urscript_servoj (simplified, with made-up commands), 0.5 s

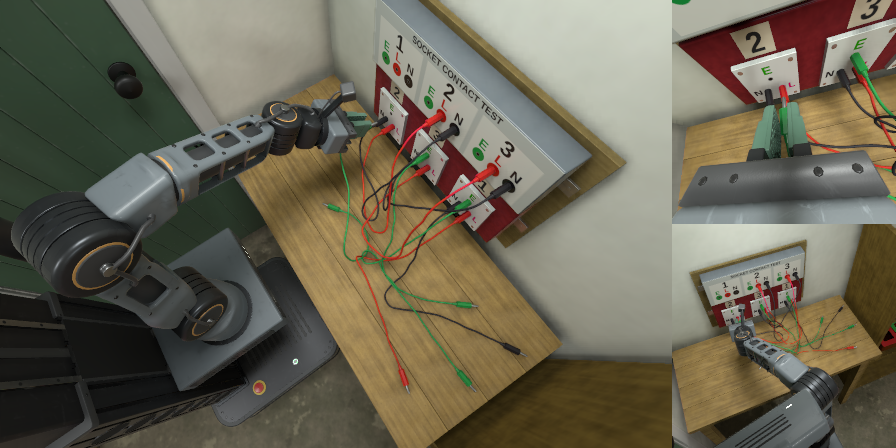R joints -18 -1 119 -80 23 -87, 551 87 972, 86 -12 -50, -14 -99 -1, 12. Torso joints 315. Base. Camera 294 -270 1541, 15 33 -93, 82 -56 -7
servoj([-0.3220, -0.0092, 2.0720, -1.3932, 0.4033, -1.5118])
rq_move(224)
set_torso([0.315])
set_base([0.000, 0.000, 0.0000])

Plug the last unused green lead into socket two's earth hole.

servoj([-0.2738, 0.1156, 1.9990, -1.6059, 0.2706, -1.3778])
rq_move(254)
set_base([0.000, 0.000, -0.0001])
